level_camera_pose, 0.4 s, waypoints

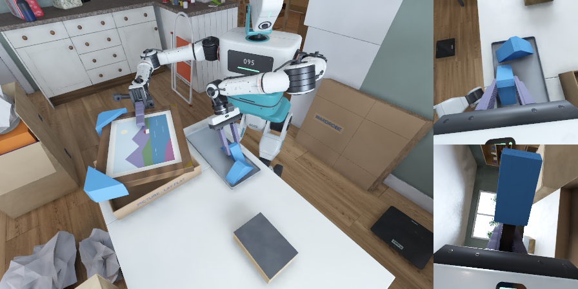R -249 418 515, 28 -2 -96, 0 100 -2, 20. L 48 641 624, 25 90 -36, -82 0 -57, 44. Base. Camera 675, -2 70 72, 100 3 0
R438604379528498404500600498020 L512660406525590464418500443044 B500500500

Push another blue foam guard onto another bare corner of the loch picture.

R438603379528496404501600496000 L512657406525590464418500443033
